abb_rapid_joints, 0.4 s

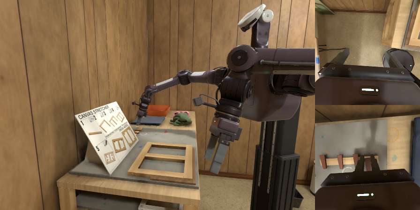R joints 95 68 -125 52 -47 15 -72, 529 -664 65, 30 -13 -95, -40 -91 0, 18. L joints 109 71 -100 127 -84 -9 -60, 452 289 213, 34 6 -94, -39 -90 -19, 110. Torso joints 791. Base. Camera 703 688 444, -24 -96 -17, -97 24 0
T_ROB_R: MoveAbsJ [95.4,67.8,-125.3,52.3,-46.8,14.9,-72.3], vmax, fine, tool0;
T_ROB_R: g_MoveTo 18.3;
T_ROB_L: MoveAbsJ [109.0,71.3,-100.0,126.5,-83.8,-8.7,-60.3], vmax, fine, tool0;
T_ROB_L: g_MoveTo 110.0;
Set_torso [791.1];
Set_base [0.0,0.0,0.0];

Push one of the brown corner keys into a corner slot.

T_ROB_R: MoveAbsJ [101.7,78.4,-121.5,79.7,-52.7,-1.5,-67.6], vmax, fine, tool0;
T_ROB_R: g_MoveTo 0.0;
T_ROB_L: MoveAbsJ [108.9,71.2,-100.1,126.3,-83.8,-8.7,-60.3], vmax, fine, tool0;
